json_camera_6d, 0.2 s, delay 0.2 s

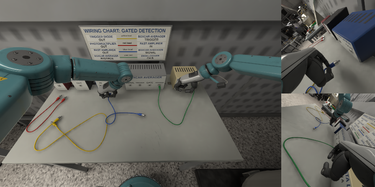R 232 -9 588, 0 65 76, -97 -20 17, 7, tips 18 32 107, 18 63 108, 6 44 74. L -179 25 614, -1 60 80, 100 -6 6, 0, tips 17 -38 106, 19 -53 108, 7 -45 63. Base. Head 0 49. Camera 515, 0 -65 -76
{"right": {"position": [0.232, -0.009, 0.588], "rotation": [-0.258, 0.732, -0.631, -0.966, -0.195, 0.168], "gripper": 0.007, "thumb": [0.018, 0.032, 0.107], "index": [0.018, 0.063, 0.108], "middle": [0.006, 0.044, 0.074]}, "left": {"position": [-0.179, 0.025, 0.614], "rotation": [-0.080, -0.795, 0.601, 0.997, -0.059, 0.055], "gripper": 0.000, "thumb": [0.017, -0.038, 0.106], "index": [0.019, -0.053, 0.108], "middle": [0.007, -0.045, 0.063]}, "base": [0.000, 0.000, 0.000], "head": [0.000, 0.860]}

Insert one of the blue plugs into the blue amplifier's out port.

{"right": {"position": [0.232, -0.009, 0.588], "rotation": [-0.258, 0.732, -0.631, -0.966, -0.195, 0.168], "gripper": 0.007, "thumb": [0.018, 0.032, 0.107], "index": [0.017, 0.063, 0.108], "middle": [0.006, 0.044, 0.075]}, "left": {"position": [-0.180, -0.001, 0.634], "rotation": [-0.081, -0.848, 0.523, 0.997, -0.064, 0.051], "gripper": 0.000, "thumb": [0.019, -0.046, 0.101], "index": [0.020, -0.045, 0.103], "middle": [0.007, -0.045, 0.063]}, "base": [0.000, 0.000, 0.000], "head": [0.000, 0.860]}
